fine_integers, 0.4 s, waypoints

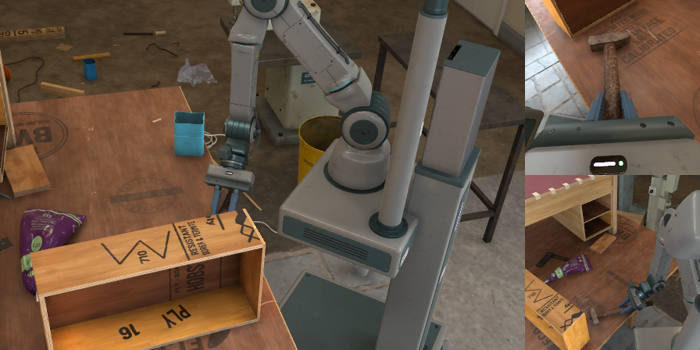R 300 257 17, -16 69 -71, 97 22 -1, 29. Camera -342 1425 1137, 34 -73 -59, -89 -46 6
29974,25728,1704,-15300,-19109,-6251,2878

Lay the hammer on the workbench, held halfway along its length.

29991,25712,3987,-15305,-19117,-6248,0
